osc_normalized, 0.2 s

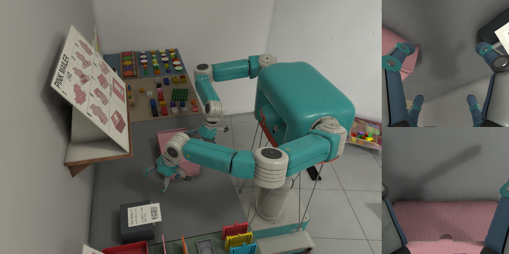R 430 -19 833, 23 1 -97, 66 74 16, 126, tips 0 -101 103, 101 0 103, 0 102 103, -102 0 103. L 637 183 905, 29 -25 -92, 4 97 -25, 109, tips 0 61 123, 62 0 123, 0 -61 123, -61 0 123. Base. Camera 659 878 1721, -15 -75 -64, -98 19 0

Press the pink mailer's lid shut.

[0.000, 0.000, 0.000, 0.000, 0.000, 0.000, -1.00, 0.000, 0.000, 0.000, 0.000, 0.000, 0.000, 0.000, 0.000, 0.000, 0.000, 0.000, 0.000, 0.000, 0.000, 0.000, 0.000, 0.000, 0.000, -0.73, 0.000, 0.000, 0.000, 0.000, 0.000, 0.000, 0.000, 0.000, 0.000, 0.000, 0.000, 0.000, 0.000, 0.000, 0.000]
